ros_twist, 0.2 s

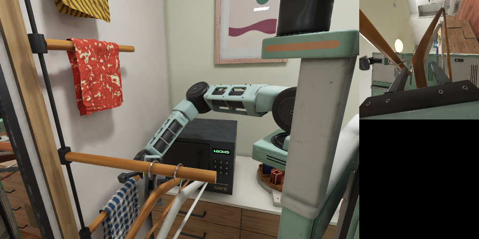R 422 210 73, -92 35 19, -10 25 -96, 60. Camera 66 432 388, 73 -61 -30, -65 -76 -4

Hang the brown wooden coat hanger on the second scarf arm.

twist: {linear: {x: 0.060, y: 0.000, z: -0.004}, angular: {x: 0.00, y: 0.00, z: 0.00}}
gripper: {position: 0.060}
